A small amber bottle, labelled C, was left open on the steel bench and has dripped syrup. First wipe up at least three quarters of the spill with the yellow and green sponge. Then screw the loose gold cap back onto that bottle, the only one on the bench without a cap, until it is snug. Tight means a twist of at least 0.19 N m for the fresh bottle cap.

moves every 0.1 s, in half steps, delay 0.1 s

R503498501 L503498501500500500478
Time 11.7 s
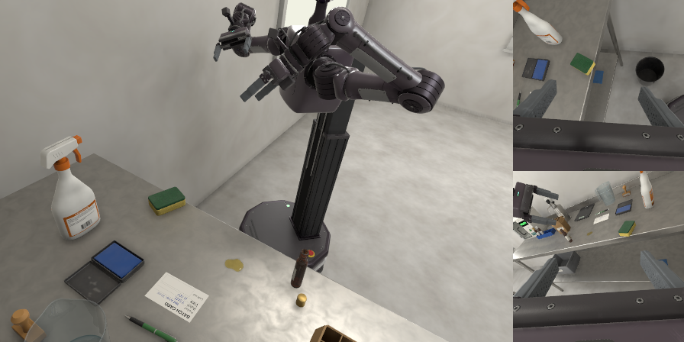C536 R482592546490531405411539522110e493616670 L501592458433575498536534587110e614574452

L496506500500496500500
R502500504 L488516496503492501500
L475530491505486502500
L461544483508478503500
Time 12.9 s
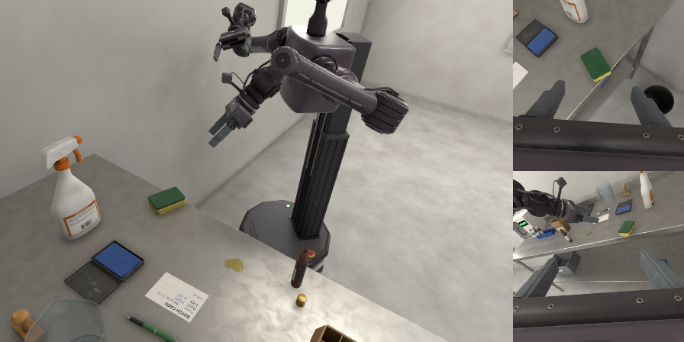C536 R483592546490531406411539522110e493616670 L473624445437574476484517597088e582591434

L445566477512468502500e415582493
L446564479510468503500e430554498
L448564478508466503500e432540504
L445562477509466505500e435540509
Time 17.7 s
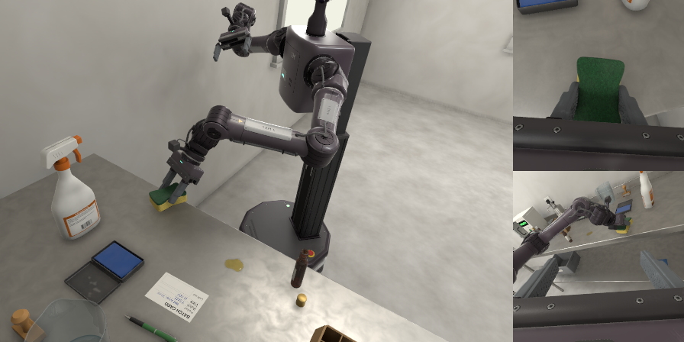C536 R482592546490531405411539522110e493616670 L447661427452577458434500576049e554614438

L571488435500486500500
L576502428500486500500
L576504428500484500500
L575504431500484500500
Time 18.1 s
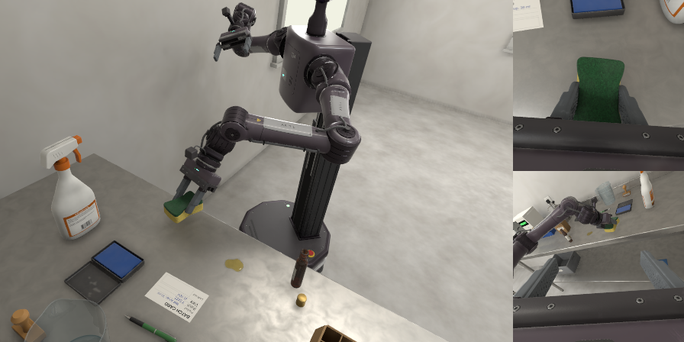C536 R483592546490531406411539522110e493616670 L463660412457577453426500568049e568606434

L574504431500486500500
L575504431500486500500
L577502430500484500500
L577502430500484500500
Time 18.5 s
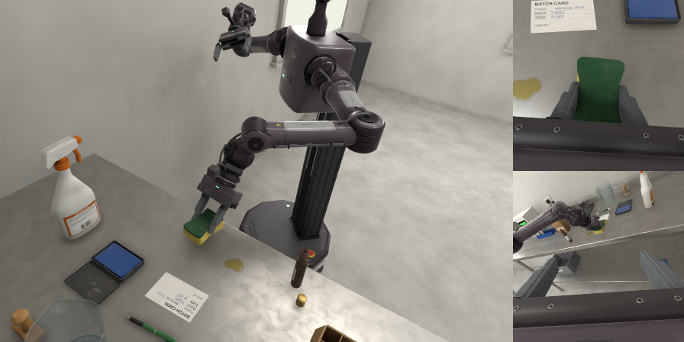C536 R482592546490531406411539522110e493616670 L479661396463577449419500559049e580595434

L575504431498484501500
L568504438498486501500
L561502447500488500500
L545498462500492500500
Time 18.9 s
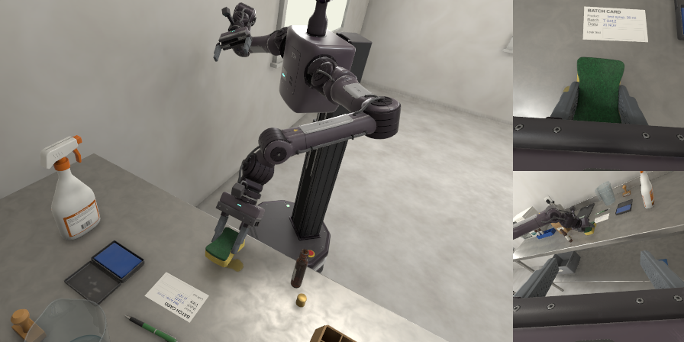C536 R483592546490531406411539522110e493616670 L494663382468577445413500550049e587585436

L530500477499494498500
L515498490
hold
hold
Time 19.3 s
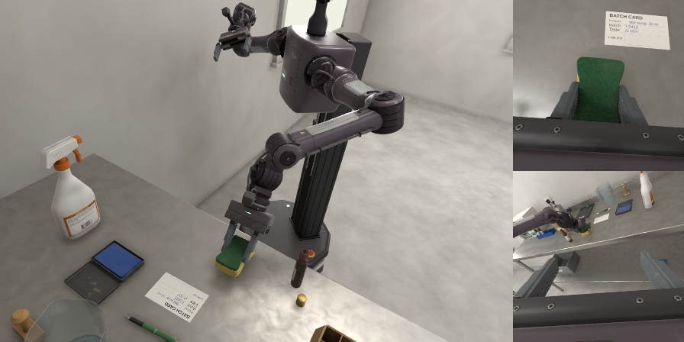C536 R482592546490531406411539522110e494616670 L498663378470577444412500547049e588584436

hold
hold
L502518504
L502538504
